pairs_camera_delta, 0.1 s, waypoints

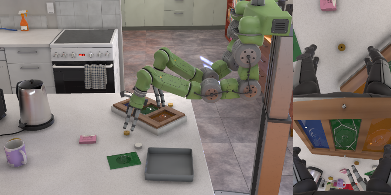R 5 9 1928, -32 90 31, 65 44 -62, 126, tips 18 -101 127, 18 102 129, -18 102 129, -18 -102 129. L -83 111 1758, -33 85 41, 2 -43 90, 126, tips 18 74 147, 18 -74 147, -18 -73 147, -18 73 147. Base. Camera 918, -1 -91 -42

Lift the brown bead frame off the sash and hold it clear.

R: position x=+1 y=+3 z=+1 rotation rx=+0.3 ry=+0.4 rz=-0.9 thumb thumb_x=+0 thumb_y=+6 thumb_z=+5 index index_x=+0 index_y=-6 index_z=+4 middle middle_x=+0 middle_y=-6 middle_z=+4 ring ring_x=+0 ring_y=+7 ring_z=+4 | L: position x=-4 y=+0 z=+0 rotation rx=-0.4 ry=+1.5 rz=+0.4 grip=-3 thumb thumb_x=+1 thumb_y=-11 thumb_z=+0 index index_x=+0 index_y=+5 index_z=+0 middle middle_x=+0 middle_y=+5 middle_z=+0 ring ring_x=+0 ring_y=-6 ring_z=+0 | base forward=+0 left=+0 turn_left=+0.0
